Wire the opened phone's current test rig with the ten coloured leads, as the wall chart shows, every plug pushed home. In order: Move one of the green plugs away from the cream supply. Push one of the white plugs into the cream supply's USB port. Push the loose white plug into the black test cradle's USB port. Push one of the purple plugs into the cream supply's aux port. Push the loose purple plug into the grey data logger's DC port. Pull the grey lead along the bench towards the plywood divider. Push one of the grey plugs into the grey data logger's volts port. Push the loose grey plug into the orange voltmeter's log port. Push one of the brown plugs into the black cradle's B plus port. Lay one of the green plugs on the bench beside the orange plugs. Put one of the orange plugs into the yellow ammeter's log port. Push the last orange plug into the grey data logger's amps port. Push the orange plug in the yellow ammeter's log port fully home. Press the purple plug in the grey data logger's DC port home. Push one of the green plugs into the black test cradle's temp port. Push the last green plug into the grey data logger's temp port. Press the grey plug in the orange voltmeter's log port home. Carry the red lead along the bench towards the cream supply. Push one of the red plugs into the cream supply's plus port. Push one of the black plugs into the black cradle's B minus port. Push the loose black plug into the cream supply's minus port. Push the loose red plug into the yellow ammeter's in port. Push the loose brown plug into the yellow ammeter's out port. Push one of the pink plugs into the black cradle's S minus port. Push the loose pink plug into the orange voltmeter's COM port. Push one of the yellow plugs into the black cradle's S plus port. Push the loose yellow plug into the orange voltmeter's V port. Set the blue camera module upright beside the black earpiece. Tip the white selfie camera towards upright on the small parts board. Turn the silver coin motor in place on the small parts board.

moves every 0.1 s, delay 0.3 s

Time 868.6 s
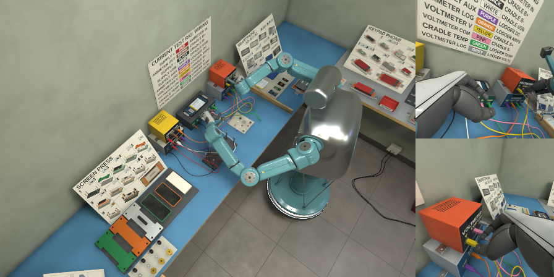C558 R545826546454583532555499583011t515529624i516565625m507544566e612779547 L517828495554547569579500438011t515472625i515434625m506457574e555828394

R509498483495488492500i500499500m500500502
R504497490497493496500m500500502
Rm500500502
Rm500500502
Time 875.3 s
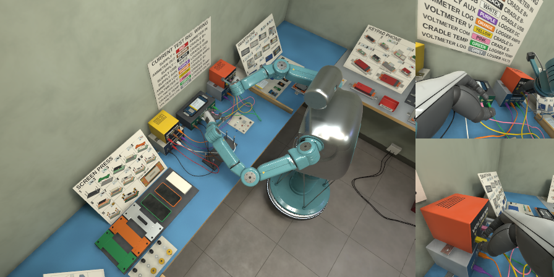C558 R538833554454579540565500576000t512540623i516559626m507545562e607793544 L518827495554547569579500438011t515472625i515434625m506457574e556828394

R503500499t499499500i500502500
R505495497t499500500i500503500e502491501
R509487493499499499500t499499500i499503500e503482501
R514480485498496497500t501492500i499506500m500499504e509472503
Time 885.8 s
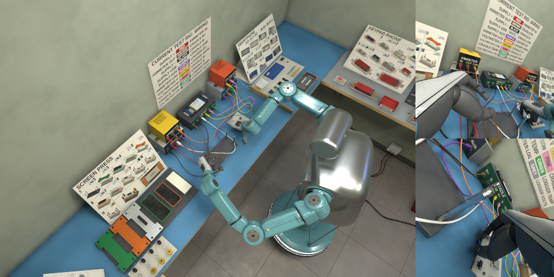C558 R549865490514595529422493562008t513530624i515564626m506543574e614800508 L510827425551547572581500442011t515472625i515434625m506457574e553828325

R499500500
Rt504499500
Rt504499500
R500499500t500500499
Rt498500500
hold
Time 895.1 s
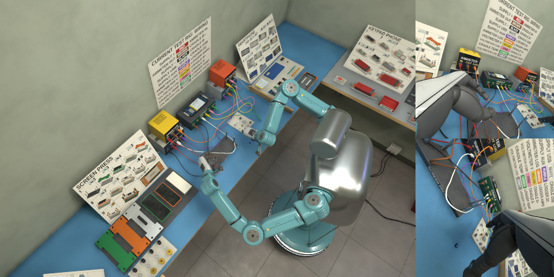C558 R566846466522590538422493562071t515488623i515603625m506544574e608778492 L510828425551547572581500442011t515472625i515434625m506457574e552828325

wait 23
Rt500506502i500497501
R500501500501500499500t500513502i500492501
R500502500t500515501i500488501
R500503500t500512499
R501504501500499499500t500508494
R501505501501499499500t500509488i500494491
R501505501501499499500t500511484i500491486
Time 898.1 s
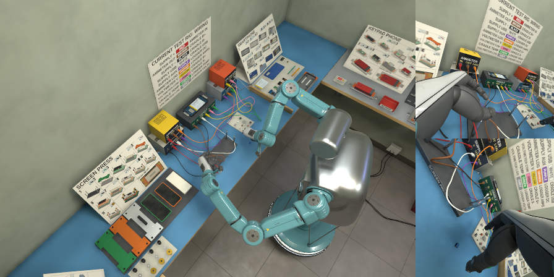C558 R566847466523589539422493562048t516504624i515590626m506544574e608779492 L510828425551547572581500442011t515472625i515434625m506457574e552828325

R500506501501499498500t501510487i501489483
R501507501501499498500t501511492i501491488
R501507501502499498500t501510497i501490495
R501508501502499498500t501512499i501490499
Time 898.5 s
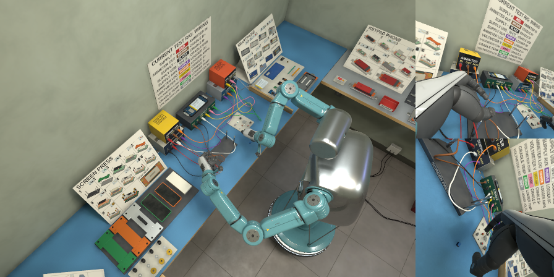C558 R566849467524588540421494560032t516515609i516580613m506544574e607780492 L510827425551547572581500442011t515472625i515434625m506457574e552828325

R501509501502499498500t501507500i501492500
R501509501502499498500t499498499i500499499m500500499
R501509501502498498500t499493500i500498500m500499500
R501509501501498497500t500499500i501496500m500500501
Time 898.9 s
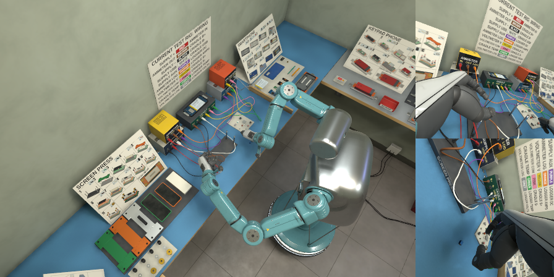C558 R567852467526586543420495559014t517527607i517568608m506544574e606782491 L510828425551547572581500442011t515472625i515434625m506457574e552828325

R501509501501498497500m500500501
R501509502502499498500i500497500
R502510502502499498500t501504500
R502509501502499498500t500501499i500499499m500500499
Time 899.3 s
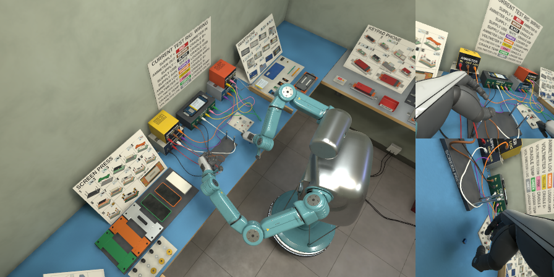C558 R567856468528584546418497557014t517525607i518565608m506543575e605784490 L510828425551547572581500442011t515472625i515434625m506457574e552828325

R501508501502499498500t500502499i501496499m500500497
R501508501502499498500t500502500i500499500m500500499
R501508501501498498500t500501500i500499500
R501507501501498498500t500501501i499502501m500500502
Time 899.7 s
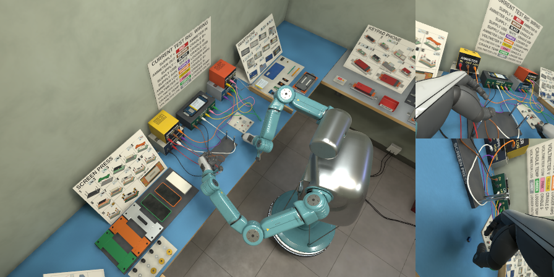C558 R568860469530582549417497556011t517528606i518563607m506543574e604786489 L510828425551547572581500442011t515472625i515434625m506457574e552828325

R501507501501499498500t500501500
R500506501501499498500
R500505501
R501504500501500499500
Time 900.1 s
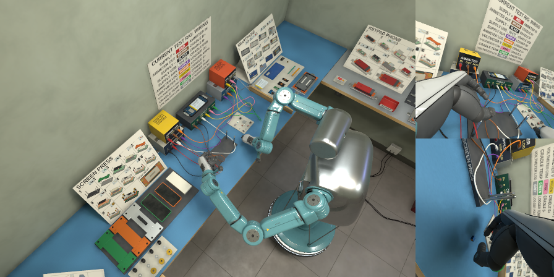C558 R568863469532580551416499554009t517529607i518564608m506543574e603788488 L510827425551547572581500442011t515472625i515434625m506457574e552828325

R501503500
R500502500
R500501501500499500500
R500501500
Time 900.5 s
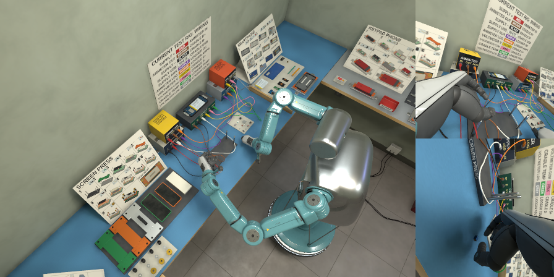C558 R569865469533579552416500554009t517530606i518564608m506543574e602789487 L510828425551547572581500442011t515472625i515434625m506457574e552828325

hold
hold
hold
R500502500
R500504501500501500500
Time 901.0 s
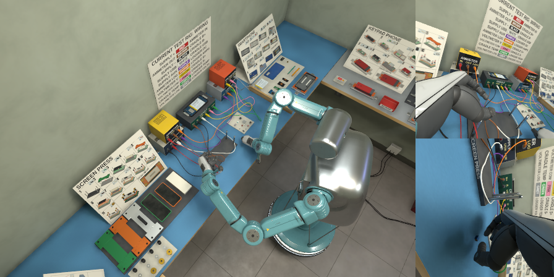C558 R569865469532579552415500553009t517530606i518564608m506543574e602789487 L510828425551547572581500442011t515472625i515434625m506457574e552828325

R500505501
R500505501
R500505500
R500505500
R500505500500501500500
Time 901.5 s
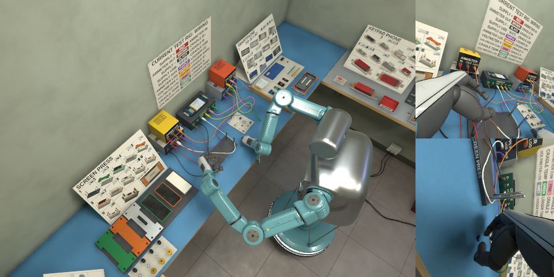C558 R569867470533579552416500554009t517530606i518564608m506543574e602790487 L510828425551547572581500442011t515472625i515434625m506457574e552828325

R500505500
hold
R500501500
hold
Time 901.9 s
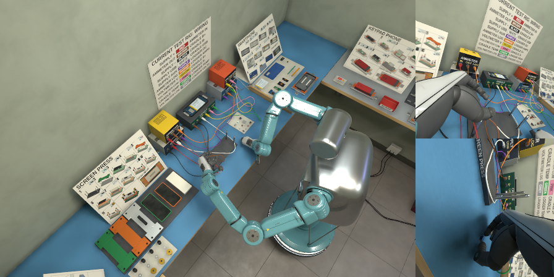C558 R569869470533579552416500554009t517530606i518564608m506543574e601792487 L510828425551547572581500442011t515472625i515434625m506457574e552828325

hold
Rt500505500i500495500
hold
Ri501495500
Ri501495500
Rt500501500i500495500
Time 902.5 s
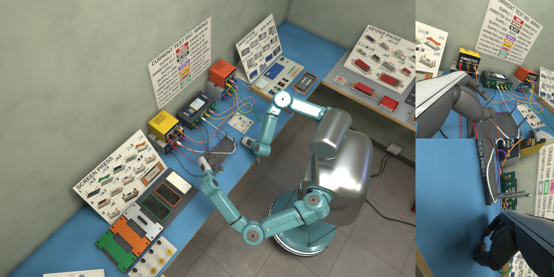C558 R568869470533579552416499554004t517533606i518561608m506543574e601792487 L510828425551547572581500442011t515472625i515434625m506457574e552828325

Rt500501500i500495500
Rt500502500i500495500
Rt500503500i500499500
Rt500500499i500499499m500500499
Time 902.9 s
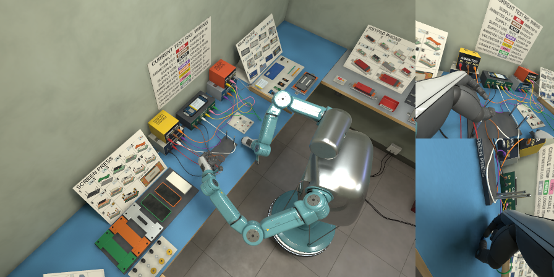C558 R568869470533579552416499554000t517535606i518557608m506543574e601792487 L510828425551547572581500442011t515472625i515434625m506457574e552828325

Rt501501498i501497498m500500497
hold
Rt501502499i501496499m500500497
Rt500503499m500500497
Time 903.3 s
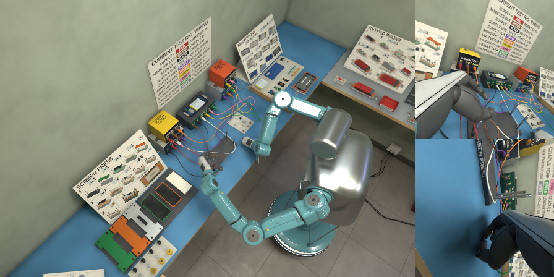C558 R568869470533579552416499554000t517536606i519556608m506543573e601792487 L510828425551547572581500442011t515472625i515434625m506457574e552828325

Rm500500497
Rm500500497
Rm500500497
Rm500500497
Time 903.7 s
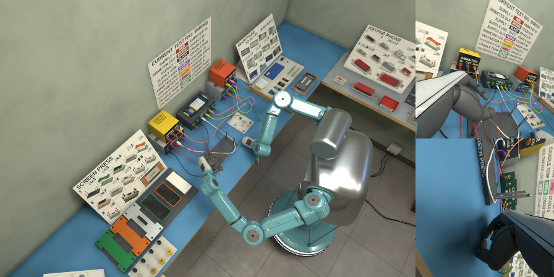C558 R568869470533579552416499554000t518535606i519555608m507544569e602792487 L510827425551547572581500442011t515472625i515434625m506457574e552828325

R501501500
R501499500m500501498
R501498500
R500496500
R500495500t500502500i500498499m500500501
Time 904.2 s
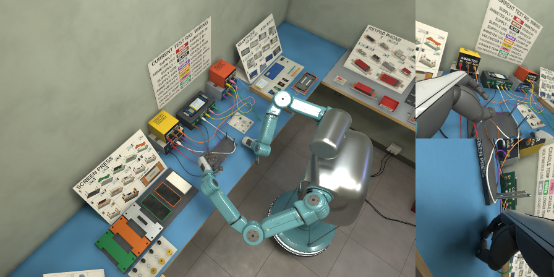C558 R569869470533579552416500554000t518535606i519555608m507544566e602792487 L510828425551547572581500442011t515472625i515434625m506457574e552828325

R500495500
R500496500m500499502
hold
hold
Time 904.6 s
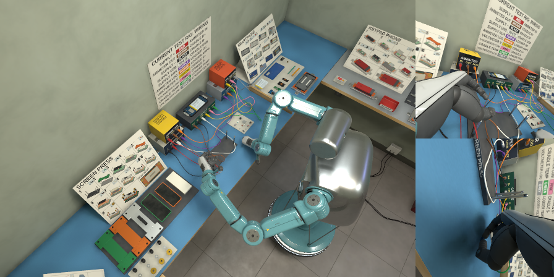C558 R569867470533579552416500554000t518535606i519555608m507544566e602790487 L510827425551547572581500442011t515472625i515434625m506457574e552828325

hold
R500500500498499501500
R500500500495499503500
R500500500493499505500
R501500500492498505500
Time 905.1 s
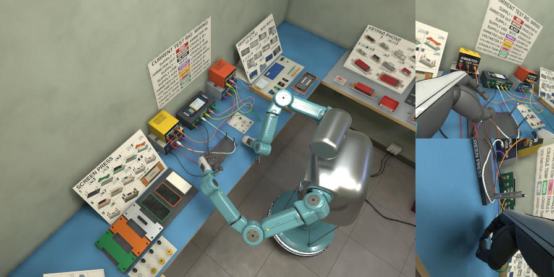C558 R569867470533580551416500554000t517536607i519555608m507543567e602790488 L510828425551547572581500442011t515472625i515434625m506457574e552828325

R501500500491498505500
R501500500490498506500
R501500500489498506500
R501500500488498506500
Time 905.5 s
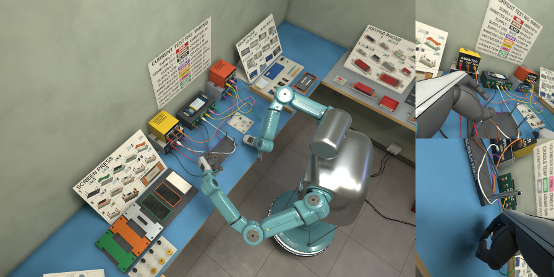C558 R569867469525587542414500552000t517536607i519555608m507543567e606789494 L510827425551547572581500442011t515472625i515434625m506457574e552828325

R500500501487498507500
R500501501487498507500
R501501500487498507500
R501501500486497508500
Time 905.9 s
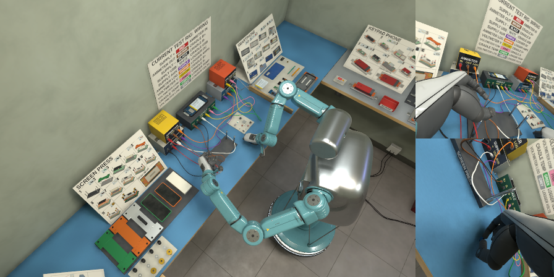C558 R568867469515595527413500549000t517536607i519555608m507543567e612789503 L510828425551547572581500442011t515472625i515434625m506457574e552828325

R501501501485497508500
R501500501485497507500
R500500500485497507500
R500501500485498507500
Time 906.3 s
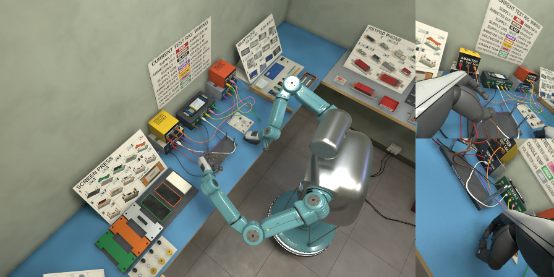C558 R568868468504600508411500545000t517536607i519555608m507543567e621791513 L510828425551547572581500442011t515472625i515434625m506457574e552828325

R501501500484498507500
R500500501484497507500
R500500501485497507500e528511515
R500501500485497507500
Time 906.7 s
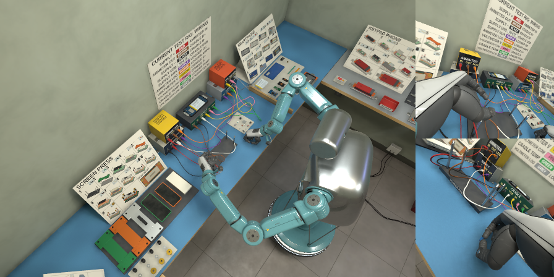C558 R568868467494599486409501542000t517536607i519555608m507543567e632796522 L510828425551547572581500442011t515472625i515434625m506457574e552828325

R501501500485497507500
R501501501485498506500t501502498i500498499m500500501
R500500501485498506500
R500500500485498506500
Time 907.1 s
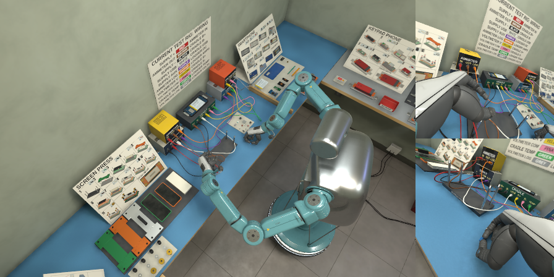C558 R568868466485592464407500538000t517536607i519555608m507543567e643801527 L510827425551547572581500442011t515472625i515434625m506457574e553828325

R500501500486498505500
R500501501487497505500
R500500500488497505500t500502500
R500500500489498504500
